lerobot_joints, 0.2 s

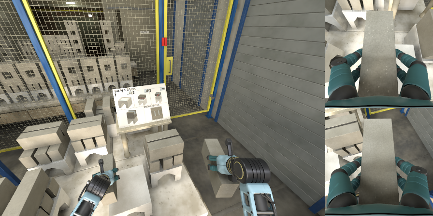R joints 2 1 1 126 2 -86 90, 525 -244 495, 67 0 -75, 0 -100 0, 58, tips 18 -38 131, 19 37 131, -19 37 131, -19 -38 131. L joints 3 15 -13 95 -12 -58 130, 561 286 335, 65 23 -72, 33 -94 -1, 58, tips 18 37 131, 19 -37 131, -19 -37 131, -19 37 131. Torso joints 801. Base. Head 0 31. Camera 155 1 1002, 85 0 -53, 0 -100 0
{"right_j1.pos": 2.4, "right_j2.pos": 1.0, "right_j3.pos": 1.3, "right_j4.pos": 126.0, "right_j5.pos": 1.6, "right_j6.pos": -86.0, "right_j7.pos": 89.7, "right_grip.pos": 52, "right_thumb_x.pos": 18.1, "right_thumb_y.pos": -37.9, "right_thumb_z.pos": 130.6, "right_index_x.pos": 18.6, "right_index_y.pos": 36.5, "right_index_z.pos": 131.1, "right_middle_x.pos": -18.6, "right_middle_y.pos": 36.7, "right_middle_z.pos": 131.1, "right_ring_x.pos": -18.6, "right_ring_y.pos": -37.8, "right_ring_z.pos": 131.2, "left_j1.pos": 2.5, "left_j2.pos": 15.0, "left_j3.pos": -13.1, "left_j4.pos": 95.2, "left_j5.pos": -11.7, "left_j6.pos": -58.0, "left_j7.pos": 130.0, "left_grip.pos": 52, "left_thumb_x.pos": 18.2, "left_thumb_y.pos": 37.3, "left_thumb_z.pos": 130.8, "left_index_x.pos": 18.6, "left_index_y.pos": -37.1, "left_index_z.pos": 131.4, "left_middle_x.pos": -18.6, "left_middle_y.pos": -37.3, "left_middle_z.pos": 131.2, "left_ring_x.pos": -18.6, "left_ring_y.pos": 37.1, "left_ring_z.pos": 131.1, "t1.pos": 800.9, "forward.pos": 0.0, "left.pos": 0.0, "turn_left.pos": 0.0, "pan.pos": -0.1, "tilt.pos": 31.4}

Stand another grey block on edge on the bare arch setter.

{"right_j1.pos": 1.8, "right_j2.pos": 1.0, "right_j3.pos": 1.4, "right_j4.pos": 128.0, "right_j5.pos": 1.8, "right_j6.pos": -86.9, "right_j7.pos": 89.7, "right_grip.pos": 39, "right_thumb_x.pos": 18.5, "right_thumb_y.pos": -11.9, "right_thumb_z.pos": 124.6, "right_index_x.pos": 18.6, "right_index_y.pos": -3.8, "right_index_z.pos": 117.2, "right_middle_x.pos": -18.6, "right_middle_y.pos": -3.7, "right_middle_z.pos": 117.2, "right_ring_x.pos": -18.6, "right_ring_y.pos": 2.0, "right_ring_z.pos": 118.4, "left_j1.pos": 1.4, "left_j2.pos": 13.8, "left_j3.pos": -13.7, "left_j4.pos": 89.1, "left_j5.pos": -15.2, "left_j6.pos": -50.9, "left_j7.pos": 133.1, "left_grip.pos": 39, "left_thumb_x.pos": 18.7, "left_thumb_y.pos": 11.8, "left_thumb_z.pos": 124.9, "left_index_x.pos": 18.6, "left_index_y.pos": 3.5, "left_index_z.pos": 118.1, "left_middle_x.pos": -18.6, "left_middle_y.pos": 3.4, "left_middle_z.pos": 118.0, "left_ring_x.pos": -18.6, "left_ring_y.pos": -2.4, "left_ring_z.pos": 118.2, "t1.pos": 803.4, "forward.pos": -0.1, "left.pos": -0.1, "turn_left.pos": 0.0, "pan.pos": -0.1, "tilt.pos": 31.4}
